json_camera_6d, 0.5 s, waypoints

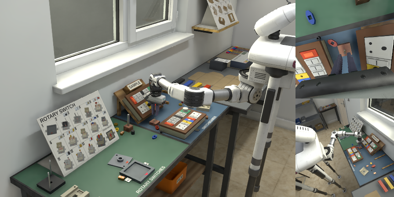R 44 88 1941, -3 91 42, -83 -25 49, 16. Base. Camera 971, 3 -91 -42
{"arm": {"position": [0.044, 0.088, 1.941], "rotation": [-0.553, 0.334, -0.763, -0.833, -0.251, 0.494], "gripper": 0.016}, "base": [0.000, 0.000, 0.000]}

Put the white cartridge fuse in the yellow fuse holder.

{"arm": {"position": [0.044, 0.116, 1.956], "rotation": [-0.552, 0.325, -0.768, -0.833, -0.252, 0.492], "gripper": 0.016}, "base": [0.000, 0.000, 0.000]}
